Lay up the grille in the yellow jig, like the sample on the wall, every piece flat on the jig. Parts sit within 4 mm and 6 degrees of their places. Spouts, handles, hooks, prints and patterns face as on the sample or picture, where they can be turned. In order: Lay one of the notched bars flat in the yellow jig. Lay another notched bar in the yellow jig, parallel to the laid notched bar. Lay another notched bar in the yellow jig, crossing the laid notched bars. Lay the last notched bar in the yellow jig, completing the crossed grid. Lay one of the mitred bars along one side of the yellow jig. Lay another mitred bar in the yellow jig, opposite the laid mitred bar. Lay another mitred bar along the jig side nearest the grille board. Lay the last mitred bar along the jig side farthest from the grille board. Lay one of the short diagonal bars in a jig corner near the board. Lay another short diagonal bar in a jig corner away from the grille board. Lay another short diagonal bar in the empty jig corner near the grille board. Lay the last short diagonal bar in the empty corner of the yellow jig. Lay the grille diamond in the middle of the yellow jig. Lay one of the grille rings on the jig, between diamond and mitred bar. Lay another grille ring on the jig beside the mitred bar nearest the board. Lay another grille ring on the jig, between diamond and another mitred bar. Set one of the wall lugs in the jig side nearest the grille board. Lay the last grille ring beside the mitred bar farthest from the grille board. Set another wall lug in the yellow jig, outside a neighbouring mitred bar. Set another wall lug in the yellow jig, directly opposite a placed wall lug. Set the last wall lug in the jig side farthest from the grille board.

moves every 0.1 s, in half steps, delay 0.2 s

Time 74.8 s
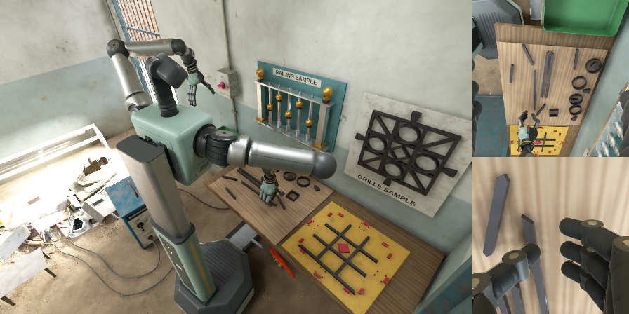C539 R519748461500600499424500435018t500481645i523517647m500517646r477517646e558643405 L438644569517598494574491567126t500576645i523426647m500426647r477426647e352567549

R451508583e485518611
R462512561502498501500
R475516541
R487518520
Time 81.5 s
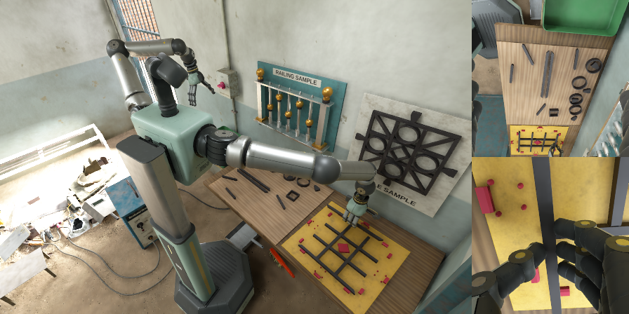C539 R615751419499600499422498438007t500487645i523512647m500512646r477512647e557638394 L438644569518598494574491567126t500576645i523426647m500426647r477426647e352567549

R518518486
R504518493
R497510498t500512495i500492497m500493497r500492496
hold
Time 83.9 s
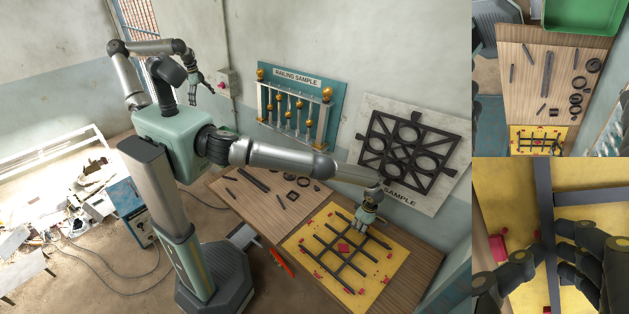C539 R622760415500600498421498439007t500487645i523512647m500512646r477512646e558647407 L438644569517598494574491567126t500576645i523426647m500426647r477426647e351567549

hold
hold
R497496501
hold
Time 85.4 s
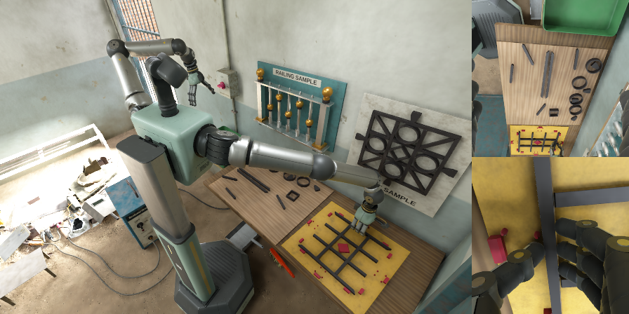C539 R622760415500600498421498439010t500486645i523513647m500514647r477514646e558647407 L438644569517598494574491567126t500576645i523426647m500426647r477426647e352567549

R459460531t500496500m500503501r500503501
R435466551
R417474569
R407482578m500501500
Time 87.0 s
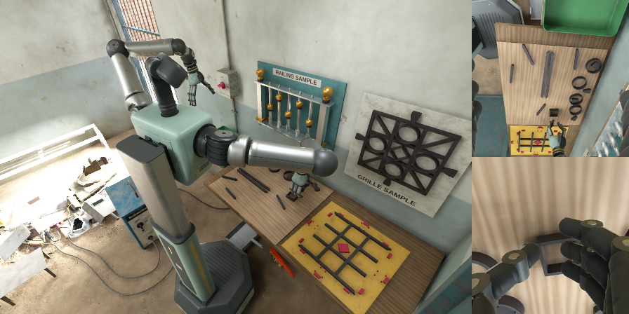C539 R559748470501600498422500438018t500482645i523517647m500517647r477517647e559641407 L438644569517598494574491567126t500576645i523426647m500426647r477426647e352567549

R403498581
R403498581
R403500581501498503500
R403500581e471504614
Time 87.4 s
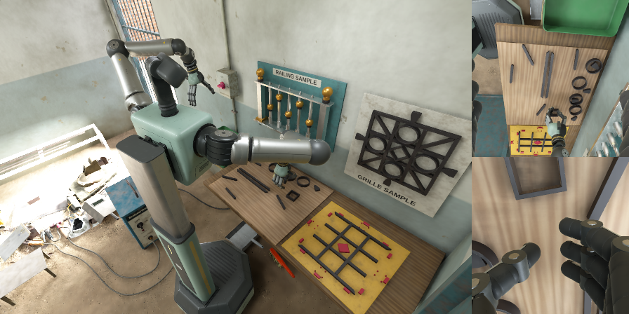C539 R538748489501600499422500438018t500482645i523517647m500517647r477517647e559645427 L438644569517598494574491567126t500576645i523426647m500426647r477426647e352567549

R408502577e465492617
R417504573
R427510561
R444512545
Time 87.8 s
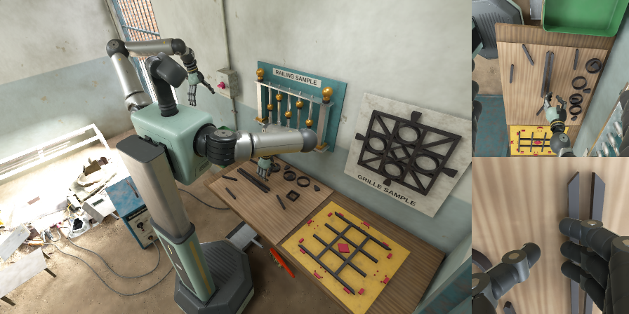C539 R518749507500600499422499437018t500482645i523517647m500517647r477517647e553647451 L438644569518598494574491567126t500576645i523426647m500426647r477426647e352567549

R463516529
R482516514
R496516502
hold
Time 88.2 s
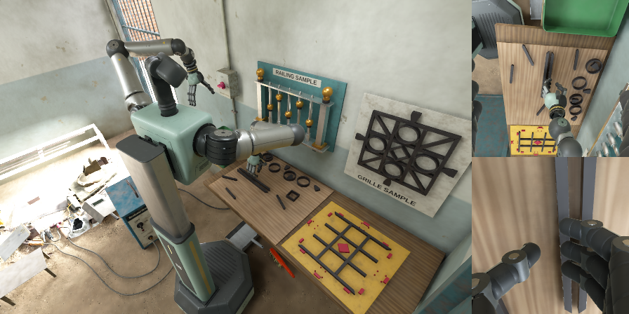C539 R505752518500600499422499437018t500482645i523517647m500517647r477517647e545650464 L438645569518598494574491567126t500576645i523426647m500426647r477426647e351567549

hold
R499498497
hold
hold
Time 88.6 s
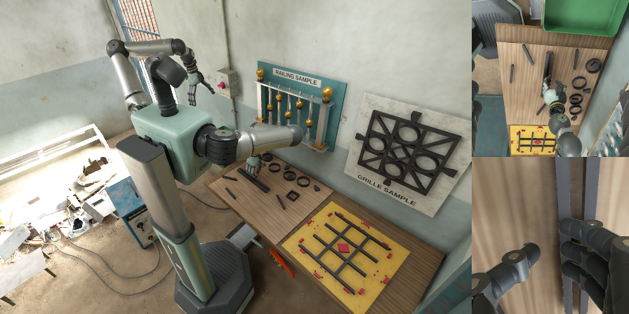C539 R505754518500600499422499437018t500482645i523517647m500517647r477517647e545652465 L438644569518598494574491567126t500576645i523426647m500426647r477426647e351567549

hold
R500500496
R503502495
hold
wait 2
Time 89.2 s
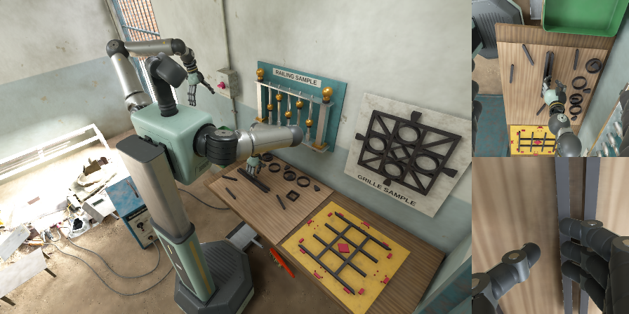C539 R505754518500600499422499437018t500482645i523517647m500517647r477517647e545652465 L438644569518598494574491567126t500576645i523426647m500426647r477426647e351567549

R498500496
R494502494
R494504491501498498500
R494504491
R493506493
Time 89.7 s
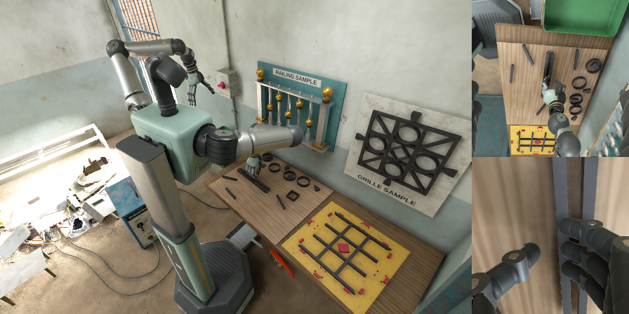C539 R504755517500600499423500437018t500482645i523517647m500517647r477517647e545652465 L438644569518598494574491567126t500576645i523426647m500426647r477426647e351567549

R494506494
R498508496
R501510498
R501510498
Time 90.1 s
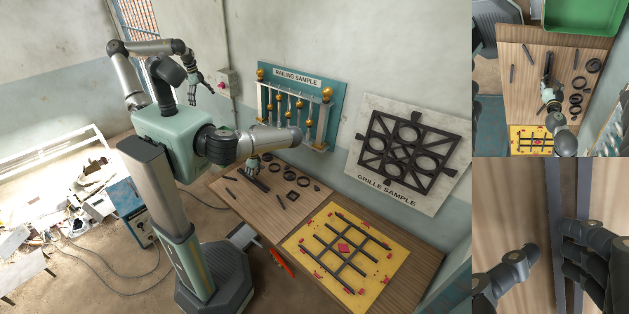C539 R503756516501600499423500436018t500482645i523517647m500517647r477517647e544653465 L438644569518598494574491567126t500576645i523426647m500426647r477426647e351567549

R503506499
R504502500
R507502504
R510502506
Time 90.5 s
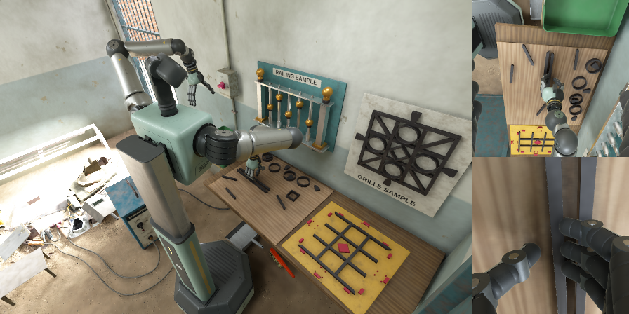C539 R503758516501600499423500436018t500482645i523517647m500517647r477517647e544654465 L438644569518598494574491567126t500576645i523426647m500426647r477426647e351567549

R512502507
R511502505
R510502504m500499500
R508500503
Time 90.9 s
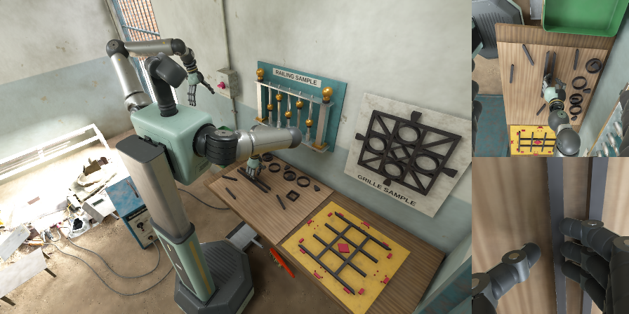C539 R505758518501600499423500436018t500482645i523517647m500517647r477517647e544654465 L438644569518598494574491567126t500576645i523426647m500426647r477426647e352567549

hold
R500498496r500501500
R497498493
R495500492
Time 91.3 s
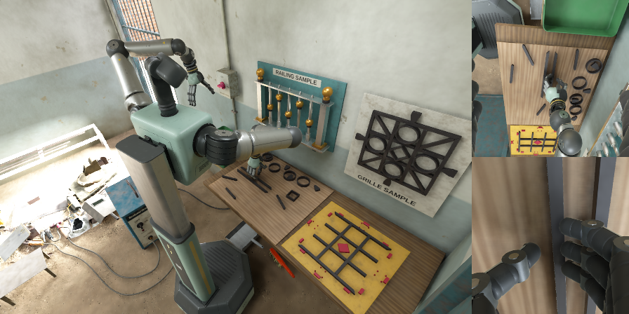C539 R506758519501600499423500436018t500482645i523517647m500517647r477517647e544654465 L438645569518598494574491567126t500576645i523426647m500426647r477426647e352567549

R494502494r500499500
R496506495r500499500
R498508496
R499508497
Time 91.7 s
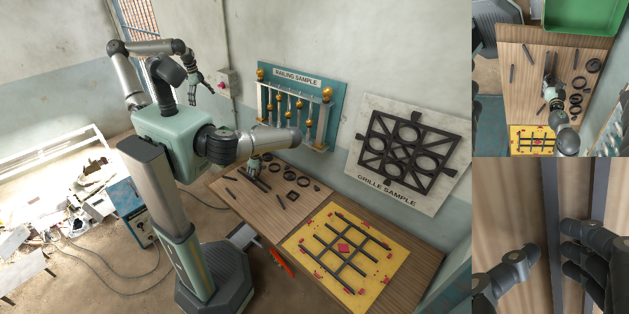C539 R505758518501600499423500436017t500482645i523517647m500517647r477517647e544654465 L438644569518598494574491567126t500576645i523426647m500426647r477426647e351567549

R499506497
hold
hold
hold
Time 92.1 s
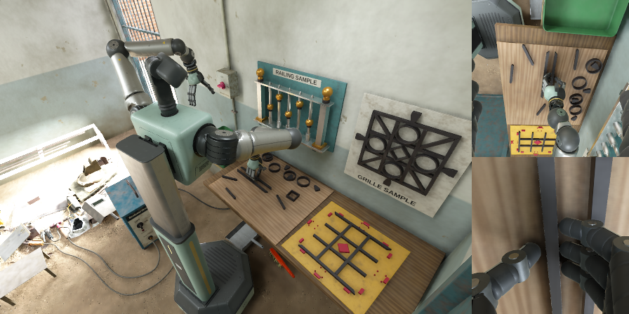C539 R505760518501600499423500436017t500482645i523517647m500517647r477517647e543655465 L438644569518598494574491567126t500576645i523426647m500426647r477426647e351567549

R499500497t500503500i500496500m500497500r500497500
R498500496t500505500i500495500m500495500r500495500
Ri500495500m500495500
Rt500505500i500494500m500495500r500495500
Rt500502500i500494500m500498500r500495500
Rt500502499i500498499r500499499
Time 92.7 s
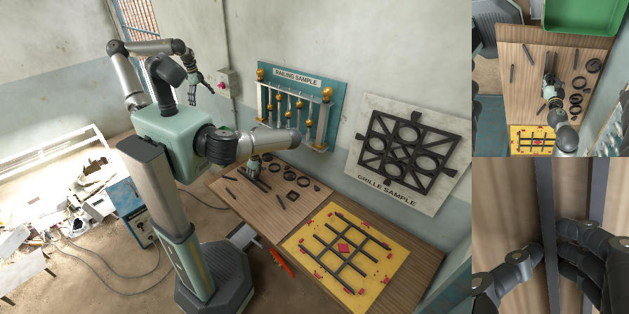C539 R504760517501600499423500436011t500485645i523514647m500513647r477513647e543655465 L438644569518598494574491567126t500576645i523426647m500426647r477426647e351567549

Rt500508497i500497498m500496498r500497498
R501502498500500500500t500513494i500495497m500494497r500495497
Rt500514493i500493497m500493497r500493497
Rt500514494m500493497
R498492496
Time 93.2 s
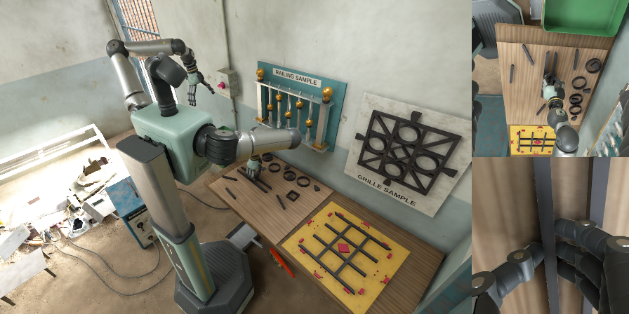C539 R505760518501600499423500436008t500486645i523512647m500512647r477512646e543655465 L438645569518598494574491567126t500576645i523426647m500426647r477426647e352567549

R499482497t500513495
R500470500
R501464494500502500500
R515462476500510500500
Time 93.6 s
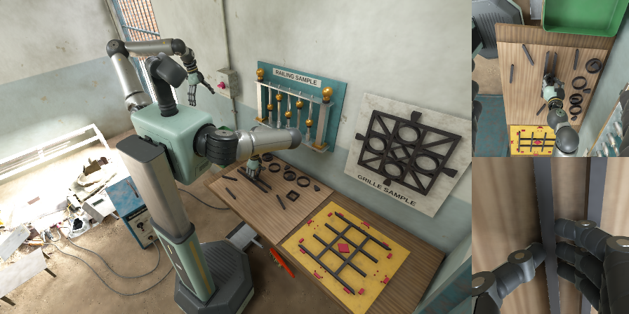C539 R505759517501600499423500436007t500487644i523512646m500512646r477512646e543655465 L438645569518598494574491567126t500576645i523426647m500426647r477426647e351567549

R531464453500522500500
R553472427500534500500
R567482407500542500500e549484399
R574490395500548500500e545482386
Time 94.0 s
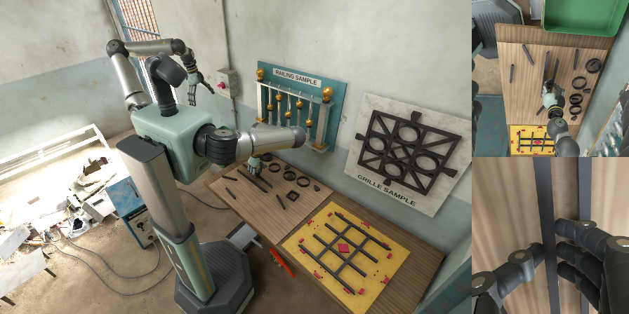C539 R508752513501600499418500443007t500487645i523512646m500512646r477512646e548651459 L438645569518598493574491567126t500576645i523426647m500426647r477426647e351567549

R575494394500550500500e537484377
R574496395500550500500e526484375
R574496395500550500500e516480376
R574498395500550500500e506476377
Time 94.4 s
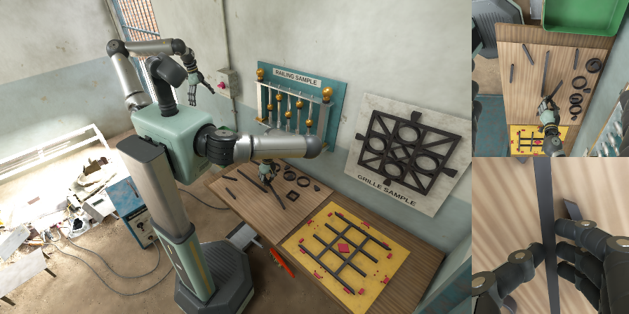C539 R523750492501600499404500474007t500487645i523512646m500512646r477512646e557648435 L438644569518598494574491567126t500576645i523426647m500426647r477426647e351567549

R573498397500548500500e496476382
R574498395500548500500e487474388
R574498395500550500500e480474396
R574496395500550500500e475472404
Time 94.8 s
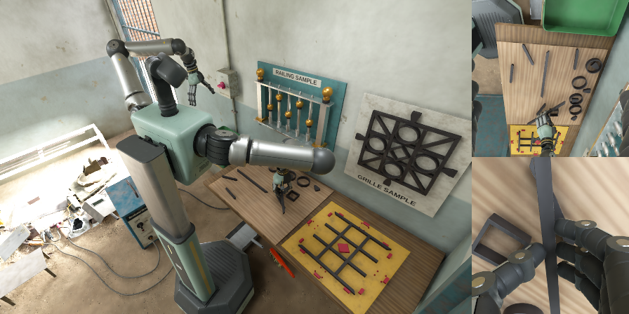C539 R540750469500600499401501511007t500487645i523512646m500512646r477512646e559643408 L438644569518598494574491567126t500576645i523426647m500426647r477426647e351567549

R574496395500550500500
R574500395500550500500
R573502397498548499500
R567504407498544499500
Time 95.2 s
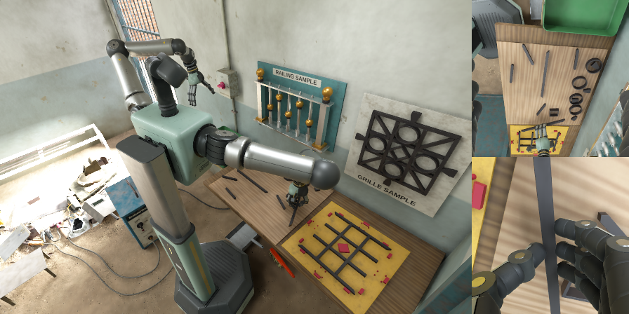C539 R556750447500600499412500547007t500487645i523512646m500512646r477512646e554637385 L438644569518598494574491567126t500576645i523426647m500426647r477426647e352567549

R557508420501538498500
R541514441501528498500
R526518458498520499500
R513518480498510499500
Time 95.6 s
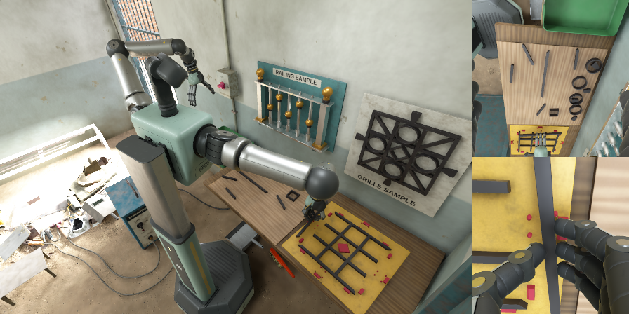C539 R571751426500600499432501573007t500487645i523512646m500512646r477512646e548633374 L438644569517598494574491567126t500576645i523426647m500426647r477426647e352567549

R500518496
R497510501
hold
hold
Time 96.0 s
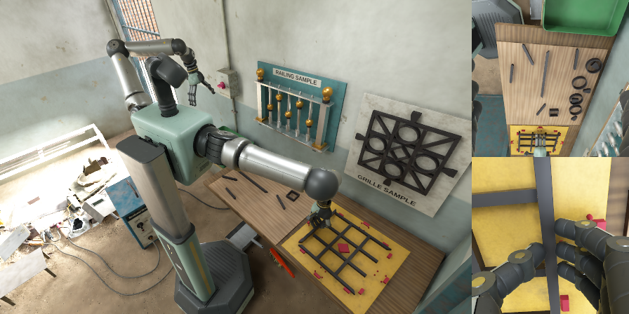C539 R575756421500600498439501579007t500487645i523512646m500512646r477512646e548633374 L438644569517598494574491567126t500576645i523426647m500426647r477426647e352567549

hold
hold
R497496501
R495496504
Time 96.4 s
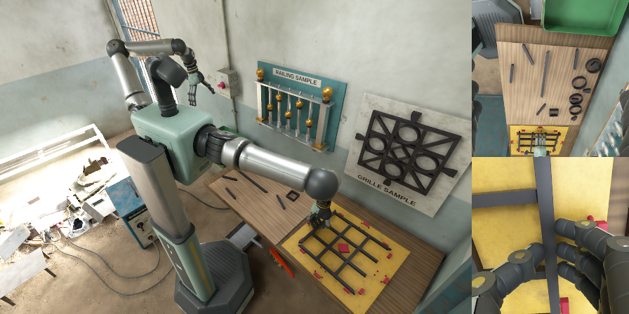C539 R575757421500600498439502579007t500487645i523512646m500512646r477512646e548634374 L438644569517598494574491567126t500576645i523426647m500426647r477426647e352567549

hold
hold
hold
R497496498502500501500
